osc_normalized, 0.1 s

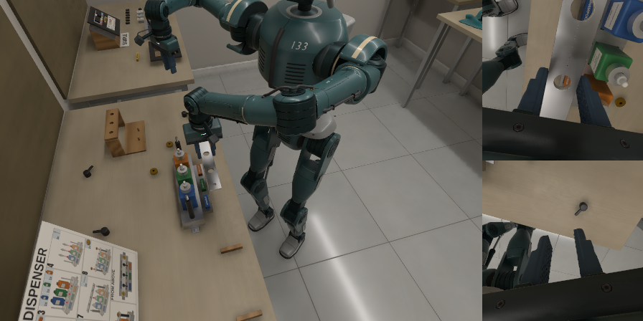R 259 -411 1112, -1 1 -100, 0 -100 -1, 28. L 399 -59 1005, -1 -1 -100, 87 -50 0, 36. Base. Camera 771 486 1687, -47 -48 -74, -70 71 -2

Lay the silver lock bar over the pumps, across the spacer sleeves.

[0.000, 0.000, 0.000, 0.000, 0.000, 0.000, 0.49, 0.028, -0.016, 0.002, 0.000, 0.000, 0.000, 0.50, 0.000, 0.000, 0.000]
